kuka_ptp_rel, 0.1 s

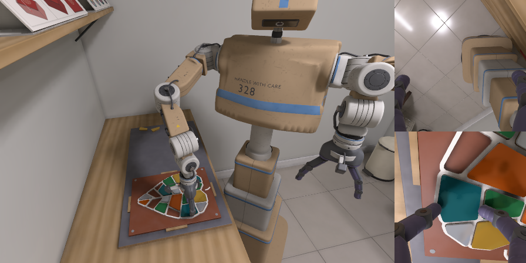R joints 75 8 -106 63 -67 -5 -77, 421 -149 49, 0 0 -100, -73 -69 0, 47, tips 0 -32 146, 0 31 146. L joints 119 40 -110 125 -76 17 -96, 324 262 284, 0 0 -100, 0 -100 0, 126, tips 0 75 146, 0 -74 147. Torso joints 624. Base. Camera 868 157 753, -72 -42 -55, -49 87 -3

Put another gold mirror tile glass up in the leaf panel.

R: PTP_REL {A1 0.00, A2 0.12, A3 0.05, A4 0.26, A5 -0.04, A6 -0.10, A7 0.11}
R: GRIP(45.5)
R: SET_thumb({thumb_x 0.0, thumb_y 0.5, thumb_z -1.0})
